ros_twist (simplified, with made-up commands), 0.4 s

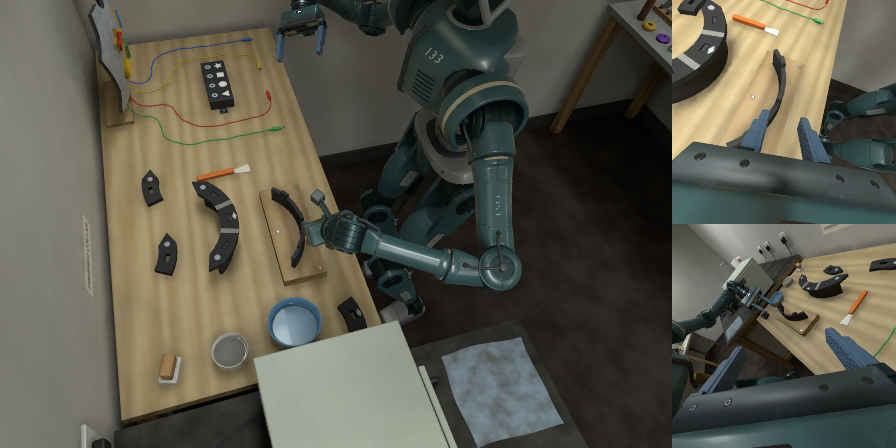R 376 -196 279, 25 89 -39, 80 -41 -43, 110. L 411 241 126, 18 -69 -70, -97 -24 -1, 40. Base. Camera 573 935 1139, -17 -55 -82, -98 21 6

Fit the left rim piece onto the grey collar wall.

right_twist: {linear: {x: 0.000, y: 0.000, z: 0.000}, angular: {x: 0.00, y: 0.00, z: 0.00}}
right_gripper: {position: 0.110}
left_twist: {linear: {x: 0.000, y: 0.000, z: 0.000}, angular: {x: 0.00, y: 0.00, z: 0.00}}
left_gripper: {position: 0.040}
cmd_vel: {linear: {x: 0.043, y: -0.044}, angular: {z: 0.545}}
